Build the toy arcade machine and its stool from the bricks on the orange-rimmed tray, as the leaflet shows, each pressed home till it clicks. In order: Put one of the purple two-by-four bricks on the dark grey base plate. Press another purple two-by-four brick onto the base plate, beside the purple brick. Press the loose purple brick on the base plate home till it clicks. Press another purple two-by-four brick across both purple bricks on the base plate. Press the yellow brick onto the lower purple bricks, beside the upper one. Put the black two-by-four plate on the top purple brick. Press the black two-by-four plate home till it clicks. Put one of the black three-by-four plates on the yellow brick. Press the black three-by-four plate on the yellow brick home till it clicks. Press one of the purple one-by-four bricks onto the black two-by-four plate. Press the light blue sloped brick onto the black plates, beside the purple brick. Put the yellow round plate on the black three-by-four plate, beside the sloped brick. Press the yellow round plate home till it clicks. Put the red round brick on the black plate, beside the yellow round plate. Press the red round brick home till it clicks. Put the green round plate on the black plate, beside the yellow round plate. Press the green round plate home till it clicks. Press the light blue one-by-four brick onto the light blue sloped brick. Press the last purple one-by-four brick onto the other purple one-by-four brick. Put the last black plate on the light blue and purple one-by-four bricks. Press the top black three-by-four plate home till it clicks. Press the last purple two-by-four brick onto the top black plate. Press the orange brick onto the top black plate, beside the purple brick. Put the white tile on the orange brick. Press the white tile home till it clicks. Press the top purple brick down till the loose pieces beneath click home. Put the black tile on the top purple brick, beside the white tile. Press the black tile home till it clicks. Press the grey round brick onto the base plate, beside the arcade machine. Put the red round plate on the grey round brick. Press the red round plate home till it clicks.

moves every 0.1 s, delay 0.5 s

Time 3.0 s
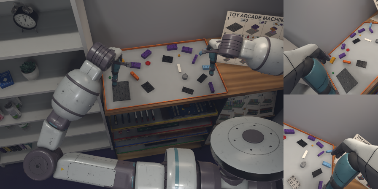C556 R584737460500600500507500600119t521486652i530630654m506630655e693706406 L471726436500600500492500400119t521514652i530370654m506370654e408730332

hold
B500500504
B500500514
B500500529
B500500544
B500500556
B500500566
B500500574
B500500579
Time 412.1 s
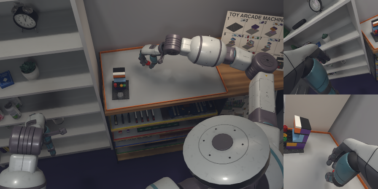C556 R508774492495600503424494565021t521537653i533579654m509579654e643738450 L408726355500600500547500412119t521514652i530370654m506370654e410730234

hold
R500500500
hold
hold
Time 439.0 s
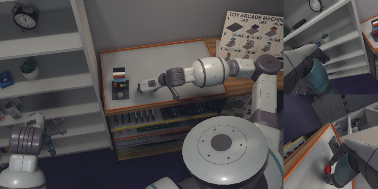C556 R504787454486584552402496480018t521531653i523586655m509555585e650740448 L407726355500600500547500412119t521514652i530370654m506370654e411730233

R501504496519500505500
R500505497519500504500m500499504e500516499
R501504497515500503500m500500503
R500504498508500502500
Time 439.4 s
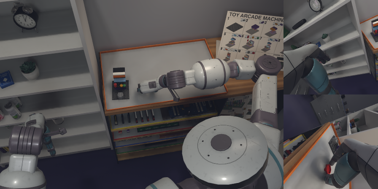C556 R504787454483578561402495480018t521531653i523585655m509555585e651743448 L407726355500600500547500412119t521514652i530370654m506370654e411730234

Rm500501502
R500502500m500501502
hold
Rt502500500
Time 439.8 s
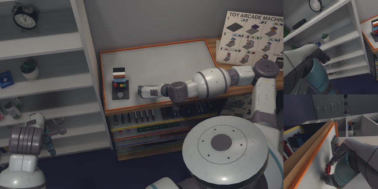C556 R504788454480560577403495478018t521531653i523585655m509553590e651749447 L407725355500600500547500412119t521514652i530370654m506370654e410730233

hold
Rt502501500
hold
R499501500t502502500i500498500
Rt501505500i500495500
hold
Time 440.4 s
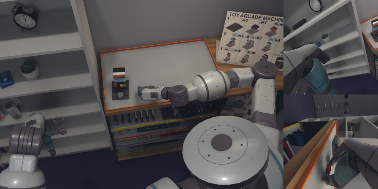C556 R504788453479558579403494478018t520531653i523585655m509554592e651750447 L408726355500600500547500412119t521514652i530370654m506370654e410730234

Rt501506500i500495500
Rt502502499i500498499
Rt502506499i501494499m500500498
Ri501494498m500499496
Rt502507499
Rt502507499m500500496
Rm500500496
Rm500500496
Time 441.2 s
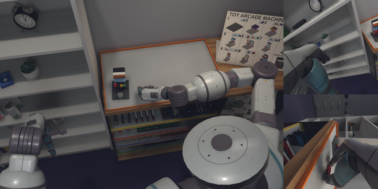C556 R504788453479558579403494478015t520532653i523581655m509554592e651750447 L408726355500600500547500412119t521514652i530370654m506370654e410730234

hold
Rm500500496
hold
R500499500
